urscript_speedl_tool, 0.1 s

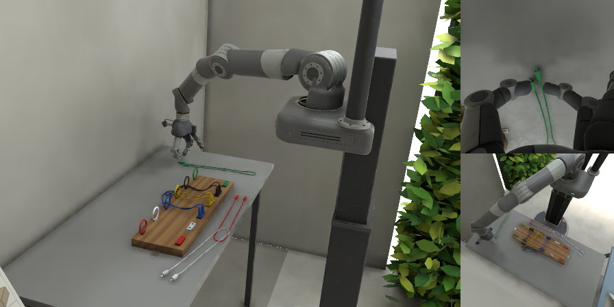R -168 809 1995, 1 100 0, 43 0 90, 18, tips 0 -21 158, 30 124 157, 0 20 160, -30 124 157. Base. Camera 851, 2 37 93, 100 -6 0

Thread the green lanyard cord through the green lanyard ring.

speedl(in_tool([0.006, 0.002, 0.002, 0.00, 0.00, 0.00]), a=5)
rq_move(225)
set_thumb([0.000, 0.000, 0.000])
set_index([0.000, 0.000, 0.000])
set_middle([0.000, 0.000, 0.000])
set_ring([0.000, 0.000, 0.000])
set_base([0.000, 0.000, 0.00])
